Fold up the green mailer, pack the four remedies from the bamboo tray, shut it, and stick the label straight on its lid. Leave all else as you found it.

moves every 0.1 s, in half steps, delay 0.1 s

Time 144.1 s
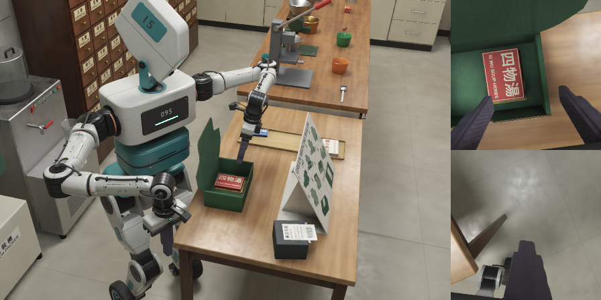C535 R463775504500600500425500434000e388712515 L527775638483598503522501597094e553715707

L550498545503454500500
L551498547503430500500
L553496545502418499500e441510565
L551496547502418499500e440512556
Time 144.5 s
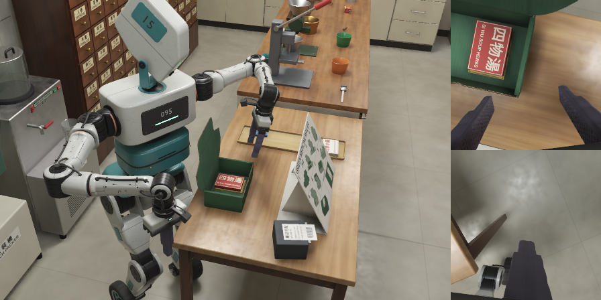C535 R463775504500600500425500434000e388712515 L540774649483598495473500596094e539716726

L550496545502418499500e443512547
L550498545502418499500e446508545
L551498547502418499500e450504537
L553496545502418499500e454506531
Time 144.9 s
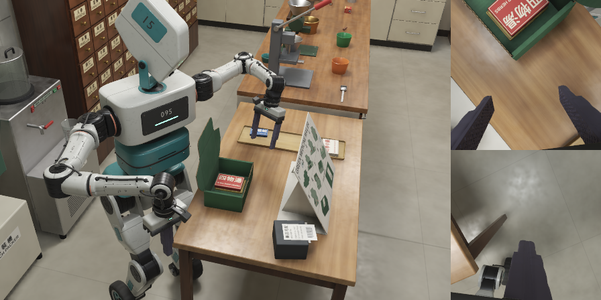C535 R463775504500600500425500434000e388712515 L551774660489598486421500561094e527718736

L552496544500418500500e459504525
L551498547500418500500e464502519
L551498547502418499500e472502513
L550496545502418499500e477498512
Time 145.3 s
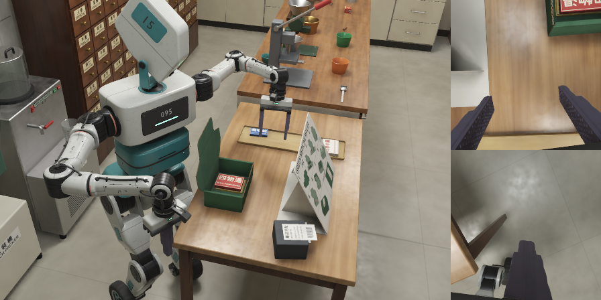C535 R463775504500600500425500434000e388712515 L563773670500598482400500501094e518719741

Re500498500 L550496545502418499500e481498509
L551496547500418500500e490498503
L553496545500418500500e495492504
Re500508500 L551498547502418499500e500496500
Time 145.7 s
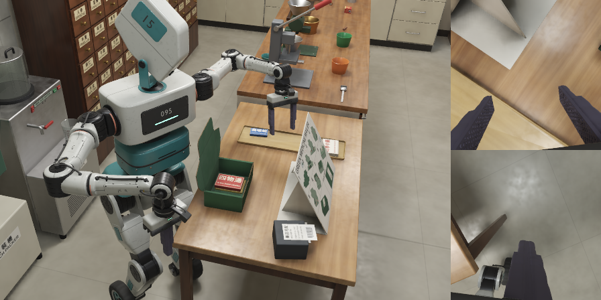C535 R463775505500600500425500434000e388712515 L574772680510598485419499441094e515718743

L550496545502418499500e506496498
Re500492500 L548496542500424500500e509494496
L529498526500454500500
hold
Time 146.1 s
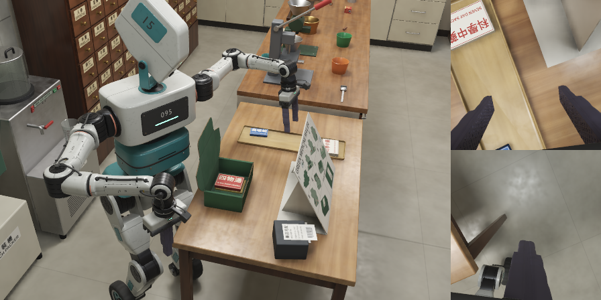C535 R463775504500600500425500434000e388711515 L584771689515598492459499409094e517718742

L500500500502498499500
L500500500
hold
L502500503500496500500
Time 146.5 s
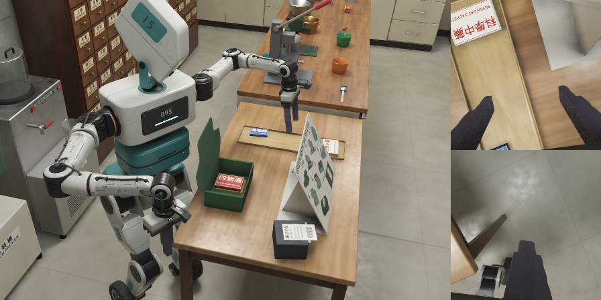C535 R463775504500600500425500434000e388711515 L584771689516598493460500408094e517718742

L521498519500466500500
L543498538500432500500
L550498545500420500500
L553498545500418500500e533500484
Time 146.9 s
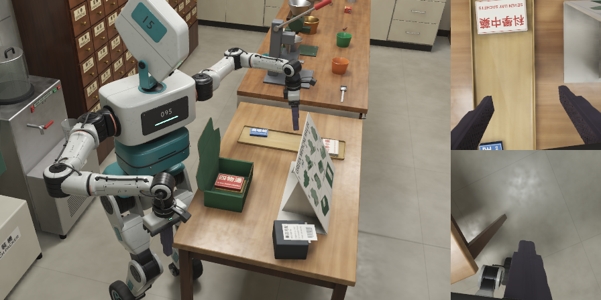C535 R463775504500600500425500434000e388711515 L590771694517599499494500400094e519716741

L557500540500416500500
L558506532500416500500
L561516520502418499500
L562524507502418499500
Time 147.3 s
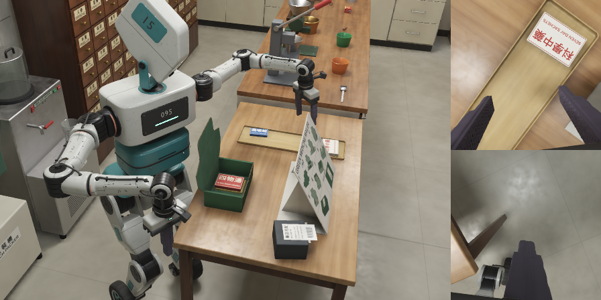C535 R463775504500600500425500434000e388712515 L603772702514599509555500417094e528716736

L560532494502418499500
L557536483502420499500
L553536478502430499500
L551536475502442499500
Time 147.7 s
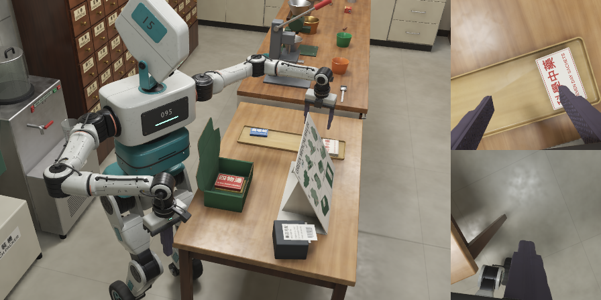C535 R463775504500600500425500434000e388712515 L617780700504599516595501470094e545716719

L553538474500466497500
L556538474
L554538475e538508430
L551536475e533508424
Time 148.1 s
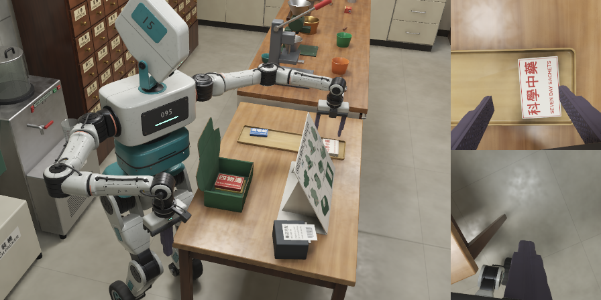C535 R463775504500600500425500434000e388712515 L627787695501599517599501486094e553719707

L533520484
L511508495
hold
hold
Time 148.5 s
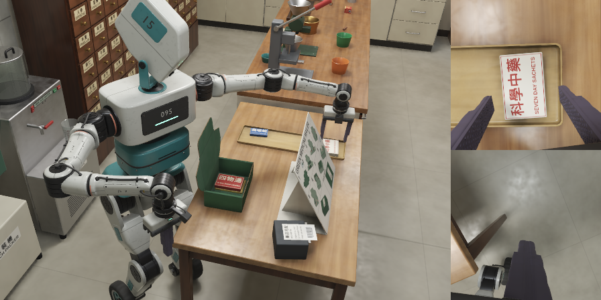C535 R463775504500600500425500434000e388711515 L632791692502599517599500485094e557720696

L499526516502508499493
L497554527500514500500
L497558520
L499548506
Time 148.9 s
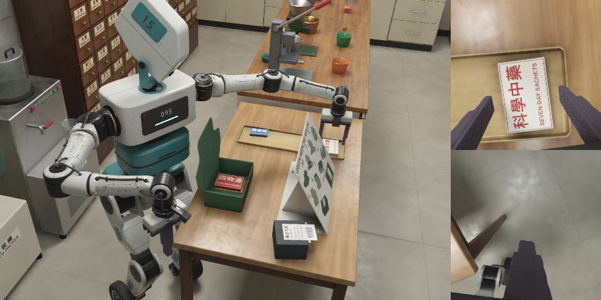C535 R463775505500600500425500434000e388711515 L632800696503599517598500479091e556723698

L500534497
L502520499
L500508500
L500502500
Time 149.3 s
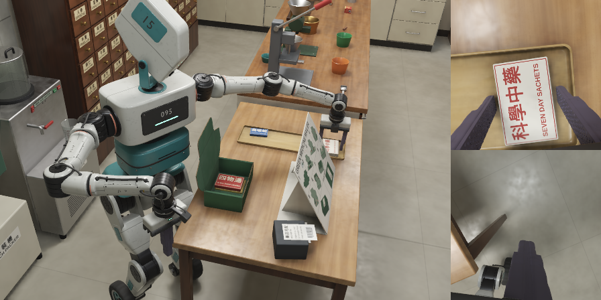C535 R463775504500600500425500434000e388711515 L632805696503599517598500479087e557725697

hold
L500500500500500500460
L500500500500500500460
L500500500500500500460
hold
L500500500500500500460
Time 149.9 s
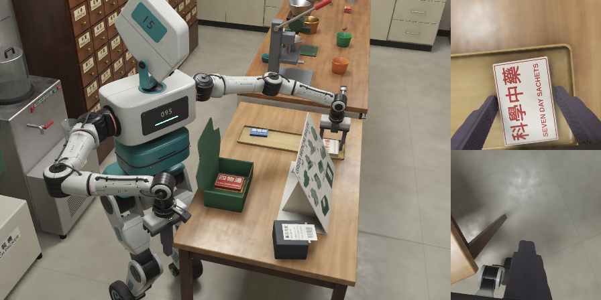C535 R463775504500600500425500434000e388711515 L632806696503599517598500479074e557725697

L500500500502502499490
L500500500502500499490
L500500500500500500490
hold
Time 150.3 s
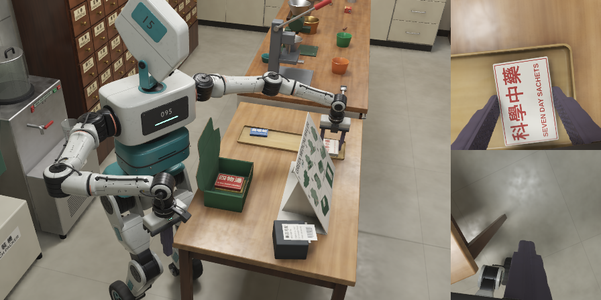C535 R463775504500600500425500434000e388711515 L632805696504598517598500478074e557725697

hold
hold
hold
L500486500
L500468500500506500500
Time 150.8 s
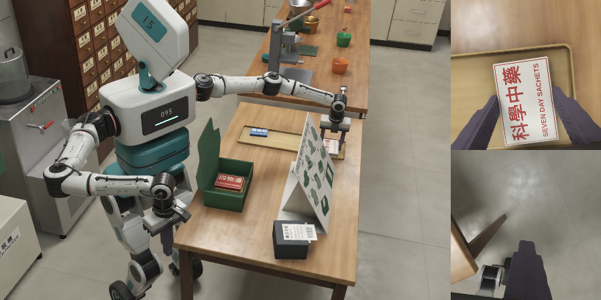C535 R463775504500600500425500434000e388711515 L632805696504598517598500478074e557725697

L498442501500536500500
L490422503500568500500
L469422508500580500500
L447436512500580503500
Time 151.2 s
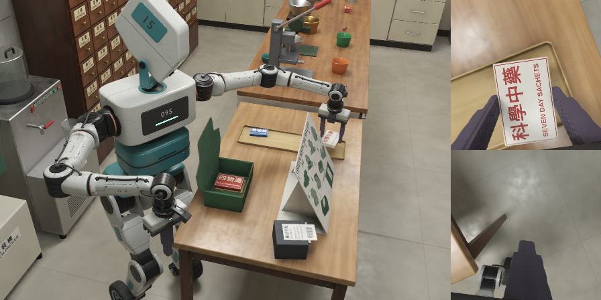C535 R463775504500600500425500434000e388711515 L630791697510598515584499445074e553720706

L431450514500582503500
L422460512500584503500e425488587
L414466508500584503500e424494575
L412470502498584504500e423496564
